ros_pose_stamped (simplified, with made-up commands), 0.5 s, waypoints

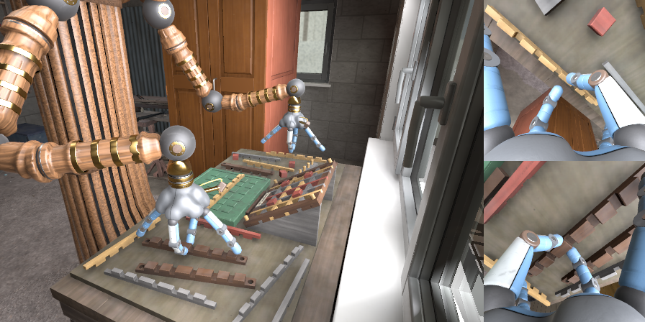R 499 -357 39, 0 -1 -100, 7 -100 1, 17, tips 0 -17 178, 138 0 164, 0 19 178, -138 0 164. L 639 413 65, 0 0 -100, -6 -100 0, 16, tips 0 18 179, 144 0 160, 0 -18 178, -146 0 157. Base. Camera 845 -893 531, -31 87 -38, 94 33 -1
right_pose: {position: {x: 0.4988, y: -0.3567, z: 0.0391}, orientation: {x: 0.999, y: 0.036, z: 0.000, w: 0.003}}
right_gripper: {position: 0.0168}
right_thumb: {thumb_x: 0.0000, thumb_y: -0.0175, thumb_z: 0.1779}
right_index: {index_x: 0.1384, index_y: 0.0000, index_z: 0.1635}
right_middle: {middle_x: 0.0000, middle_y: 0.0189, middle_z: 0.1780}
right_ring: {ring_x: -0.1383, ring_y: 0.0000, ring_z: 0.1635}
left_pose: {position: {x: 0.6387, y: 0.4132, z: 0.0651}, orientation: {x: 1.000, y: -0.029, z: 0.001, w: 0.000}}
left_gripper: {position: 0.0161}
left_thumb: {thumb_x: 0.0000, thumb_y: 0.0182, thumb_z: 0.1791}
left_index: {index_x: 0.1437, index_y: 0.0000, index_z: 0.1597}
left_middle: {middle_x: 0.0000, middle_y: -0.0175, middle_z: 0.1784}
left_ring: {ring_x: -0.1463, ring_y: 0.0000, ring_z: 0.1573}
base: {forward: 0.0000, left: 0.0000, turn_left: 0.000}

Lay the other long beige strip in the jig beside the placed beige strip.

right_pose: {position: {x: 0.4910, y: -0.3410, z: 0.0820}, orientation: {x: 0.994, y: 0.108, z: -0.001, w: 0.002}}
right_gripper: {position: 0.0023}
right_thumb: {thumb_x: 0.0000, thumb_y: 0.0062, thumb_z: 0.1623}
right_index: {index_x: 0.1233, index_y: 0.0000, index_z: 0.1735}
right_middle: {middle_x: 0.0000, middle_y: -0.0156, middle_z: 0.1533}
right_ring: {ring_x: -0.1232, ring_y: 0.0000, ring_z: 0.1735}
left_pose: {position: {x: 0.6386, y: 0.4131, z: 0.0653}, orientation: {x: 1.000, y: -0.029, z: 0.001, w: 0.000}}
left_gripper: {position: 0.0160}
left_index: {index_x: 0.1468, index_y: 0.0000, index_z: 0.1567}
left_middle: {middle_x: 0.0000, middle_y: -0.0179, middle_z: 0.1785}
left_ring: {ring_x: -0.1467, ring_y: 0.0000, ring_z: 0.1566}
